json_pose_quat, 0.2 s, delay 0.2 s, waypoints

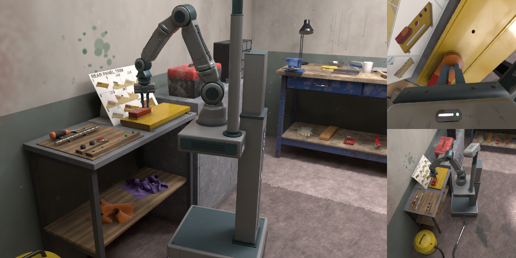R 447 -30 940, -1 0 -100, -89 -46 0, 14. Base. Camera -361 1606 1433, 29 -90 -33, -95 -31 0
{"arm": {"position": [0.447, -0.030, 0.940], "rotation": [0.001, 0.854, -0.521, -0.003], "gripper": 0.014}, "base": [0.000, 0.000, 0.000]}

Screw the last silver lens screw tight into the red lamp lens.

{"arm": {"rotation": [-0.002, 0.996, -0.094, -0.003]}, "base": [-0.001, 0.000, 0.000]}
